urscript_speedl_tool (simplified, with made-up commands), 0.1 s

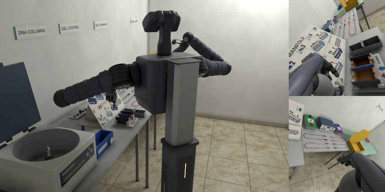R 232 357 1738, 0 100 0, -46 0 89, 96, tips 15 -12 123, 21 106 124, 4 106 125, -13 107 122, -28 104 102. L -200 594 1498, 0 100 8, 14 8 -99, 11, tips 15 -28 124, 15 -66 126, 6 -43 72, -10 -40 63, -22 -40 57. Base. Camera 750, 0 33 94, 100 0 0

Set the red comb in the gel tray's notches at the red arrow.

right: speedl(in_tool([0.000, 0.000, 0.000, 0.00, 0.00, 0.00]), a=5)
right: rq_move(0)
right: set_thumb([0.000, 0.000, 0.000])
right: set_index([0.000, 0.000, 0.000])
right: set_middle([0.000, 0.000, 0.000])
right: set_ring([0.000, 0.000, 0.000])
right: set_little([0.000, 0.000, 0.000])
left: speedl(in_tool([-0.251, 0.104, -0.030, -0.01, -0.10, -0.98]), a=5)
left: rq_move(226)
left: set_thumb([0.000, 0.000, 0.000])
left: set_index([0.000, 0.000, 0.000])
left: set_middle([0.000, 0.000, 0.000])
left: set_ring([0.000, 0.000, 0.012])
left: set_little([0.001, 0.003, 0.015])
set_base([0.000, 0.000, 0.00])
